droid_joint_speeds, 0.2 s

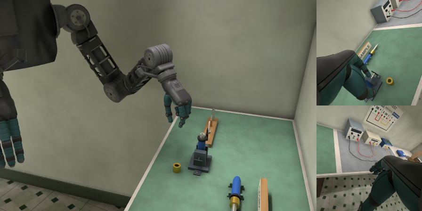R joints 83 33 -75 99 -127 85 -117, 605 -84 287, 0 0 -100, 100 0 0, 96, tips 15 -12 123, 21 106 124, 4 106 125, -13 107 122. L joints 12 22 13 115 20 -94 6, 525 399 164, 0 0 -100, -99 -16 0, 17, tips 15 -24 124, 15 -69 125, 6 -43 75, -10 -40 66. Torso joints 366. Base. Camera 1217 -104 633, -76 48 -43, 53 85 0

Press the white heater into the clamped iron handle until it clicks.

[0.00, 0.00, 0.00, 0.00, 0.00, 0.00, 0.00, 0.00, 0.000, 0.000, 0.000, 0.000, 0.000, 0.000, 0.000, 0.000, 0.000, 0.000, 0.000, 0.000, -0.24, 0.08, 0.44, -0.08, -0.05, 0.14, 0.07, 0.82, 0.000, 0.000, 0.000, 0.000, 0.000, 0.000, 0.000, 0.000, 0.000, 0.000, 0.000, 0.000, 0.000, 0.000, 0.000, 0.00]
